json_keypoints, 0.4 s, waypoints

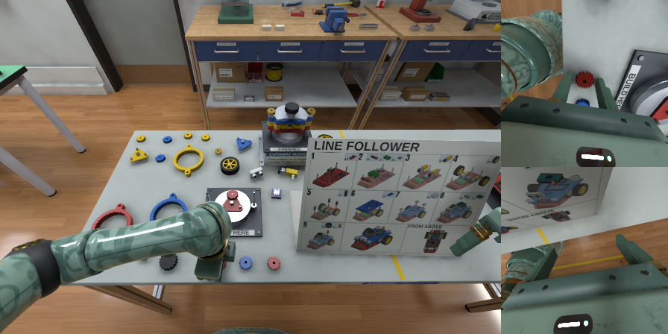R 298 -496 115, -11 0 -99, 1 -100 0, 110. L 298 77 16, 0 -1 -100, 99 -11 1, 43. Base. Head 0 50. Camera 144 0 567, 64 0 -77, 0 -100 0
{"right": {"points": [311.6, -495.5, 234.4, 297.9, -430.9, 115.0, 298.9, -560.9, 115.3]}, "left": {"points": [297.3, 78.0, 135.7, 329.3, 73.8, 15.9, 266.3, 80.7, 15.6]}, "base": [0.0, 0.0, 0.000], "head": [0.002, 0.872]}

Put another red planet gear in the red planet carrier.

{"right": {"points": [310.9, -495.4, 235.3, 298.3, -430.8, 115.7, 299.3, -560.8, 116.1]}, "left": {"points": [296.9, 78.1, 135.4, 309.6, 76.3, 15.5, 286.3, 78.5, 15.3]}, "base": [0.0, -0.1, 0.000], "head": [-0.001, 0.875]}
